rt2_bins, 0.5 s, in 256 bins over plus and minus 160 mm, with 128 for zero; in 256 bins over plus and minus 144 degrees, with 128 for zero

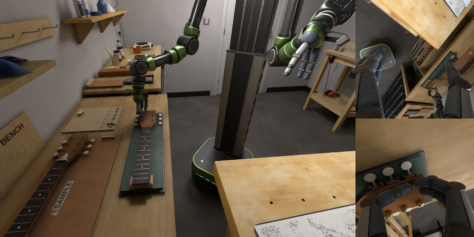R 585 -310 52, -14 -7 -99, -86 -48 16, 10, tips 0 -15 129, 12 9 128, -12 15 131. L 440 323 349, 27 -9 -96, 91 -31 29, 126, tips 0 75 145, 12 -74 147, -12 -74 147. Base. Camera 1137 335 557, -67 -49 -56, -58 81 -2

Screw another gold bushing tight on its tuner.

0 131 133 128 128 128 183 230 128 128 128 128 132 129 128 127 127 128 128 128 128 128 128 0 128 128 128 128 128 128 128 128 128 128 128 128
